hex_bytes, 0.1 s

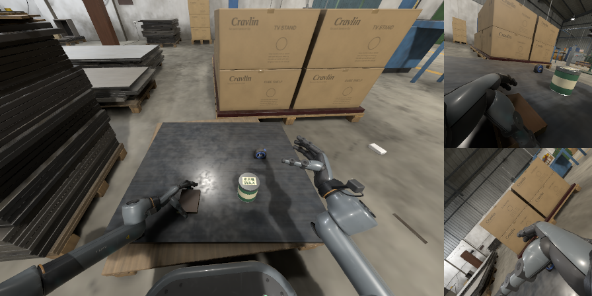R 239 340 360, -77 -3 63, 63 -5 77, 96, tips 17 -13 122, 29 106 124, 6 107 125, -18 107 121. L -141 626 337, 79 62 -2, -19 21 -96, 96, tips 22 24 118, 30 -115 118, 6 -117 119, -18 -103 121. Camera 778, 0 68 74, 100 0 0

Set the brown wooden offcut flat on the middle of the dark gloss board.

8008008008008008000008008008008008008008008008008008008008008008008008008000007F476780E800800800800800800800800800
